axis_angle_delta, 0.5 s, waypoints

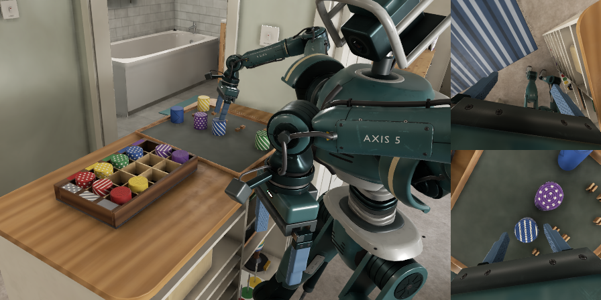R 170 -664 93, 25 -1 -97, -6 -100 0, 72. L 370 259 252, 0 0 -100, 0 -100 0, 110. Base. Camera 609 661 659, -30 -84 -46, -95 31 6

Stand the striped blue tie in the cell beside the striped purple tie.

right position: 0.1 0.2 -2.4
left position: 0.0 0.0 0.0; rotation: 0.97 -0.21 -0.08 0.1
base: 0.0 0.0 0.0
